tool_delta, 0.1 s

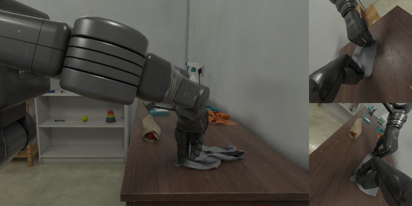R 84 285 678, 0 100 -1, 14 1 99, 0, tips 16 39 124, 22 54 126, 4 53 125, -12 48 121, -28 50 109. L 133 267 815, 13 99 5, -38 0 93, 0, tips 9 -42 124, 18 -48 125, 3 -49 126, -12 -47 122, -28 -49 109. Base. Camera 1108, 0 18 98, 100 -1 0

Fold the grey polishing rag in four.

R500500489t501519493i498487495m500495498r500500500l500500500 L500500500t508480492i501511495m501507496r500499500l500499500 B500500500
